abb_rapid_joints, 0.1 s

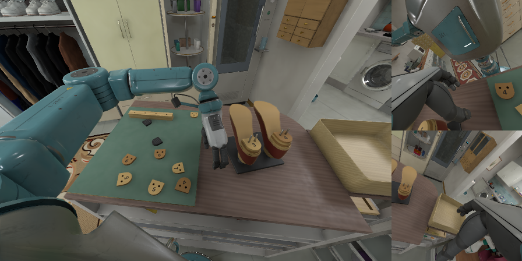R joints 144 75 -95 108 94 -94 34, 420 -379 403, 0 0 -100, 100 0 0, 96, tips 15 -12 123, 21 106 124, 4 106 125. L joints 91 39 -85 101 121 -80 -73, 386 108 152, 1 -1 -100, 67 74 0, 60, tips 15 -9 125, 24 -85 126, 7 -84 125. Torso joints 335. Base. Head 27 45. Camera 132 37 514, 64 32 -70, 45 -89 0
T_ROB_R: MoveAbsJ [143.6,74.7,-94.9,108.2,94.4,-94.2,33.7], vmax, fine, tool0;
T_ROB_R: g_MoveTo 96.0;
T_ROB_R: Set_thumb [15.0,-12.0,123.1];
T_ROB_R: Set_index [21.2,105.6,124.3];
T_ROB_R: Set_middle [4.0,106.3,125.3];
T_ROB_L: MoveAbsJ [91.4,39.2,-85.0,101.4,121.5,-79.8,-72.5], vmax, fine, tool0;
T_ROB_L: g_MoveTo 59.9;
T_ROB_L: Set_thumb [14.9,-9.4,124.6];
T_ROB_L: Set_index [24.2,-84.7,125.6];
T_ROB_L: Set_middle [6.8,-84.0,125.4];
Set_torso [334.6];
Set_base [0.0,0.0,0.0];
Set_head [26.6,44.6];

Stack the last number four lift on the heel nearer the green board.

T_ROB_R: MoveAbsJ [143.9,74.5,-94.7,108.0,94.5,-94.6,33.6], vmax, fine, tool0;
T_ROB_L: MoveAbsJ [89.8,42.1,-88.1,105.9,121.7,-85.6,-86.0], vmax, fine, tool0;
T_ROB_L: g_MoveTo 60.0;
T_ROB_L: Set_thumb [14.9,-9.1,124.6];
T_ROB_L: Set_index [24.2,-85.0,125.6];
T_ROB_L: Set_middle [6.7,-84.2,125.5];
Set_torso [332.3];
Set_head [26.4,44.5];
